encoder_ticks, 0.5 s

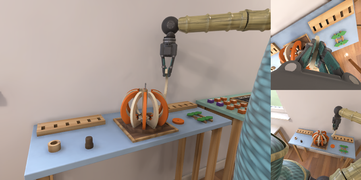R joints 129 55 58 107 -69 -86 97, 697 -319 235, -1 0 -100, -79 -61 1, 11. Torso joints 511. Camera 106 321 348, 78 -58 -24, -59 -81 3
3521,2674,2705,3260,1265,1070,3151,11,511

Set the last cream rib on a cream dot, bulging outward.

3488,2589,2692,3314,1266,1170,3449,0,511
